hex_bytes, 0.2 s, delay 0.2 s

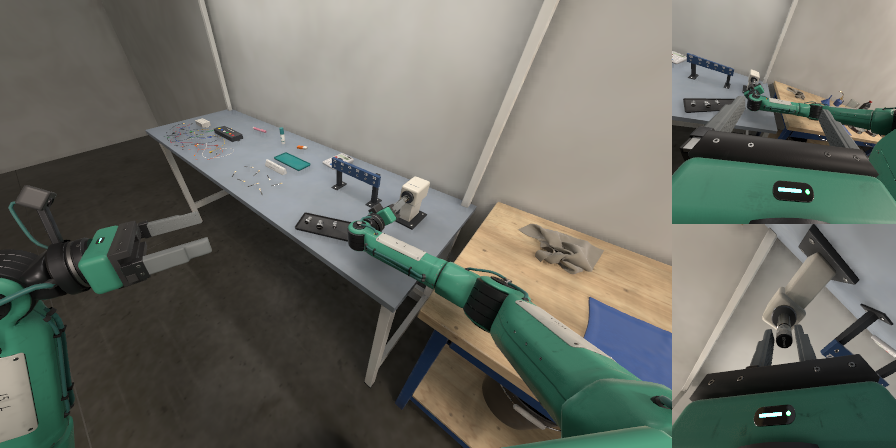R 211 520 694, 67 1 74, -49 75 44, 31. L -215 261 282, 84 7 54, 54 -26 -80, 110. Camera 646, 0 66 75, 100 0 0

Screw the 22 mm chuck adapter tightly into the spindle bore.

80180080080E8022A9B82800800800800800800000
